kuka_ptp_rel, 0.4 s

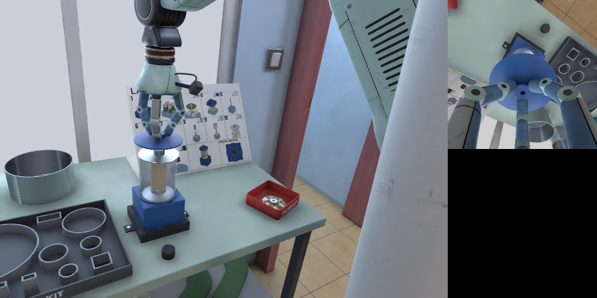R joints -19 24 87 -2 64 -74, 501 173 250, 0 0 -100, -7 100 0, 22, tips 0 -19 146, 17 9 146, -17 9 147. Torso joints 309. Camera -107 358 503, 79 -46 -41, -46 -88 10

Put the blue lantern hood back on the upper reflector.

PTP_REL {A1 0.04, A2 0.53, A3 0.83, A4 -0.02, A5 -1.37, A6 0.01}
GRIP(6.3)
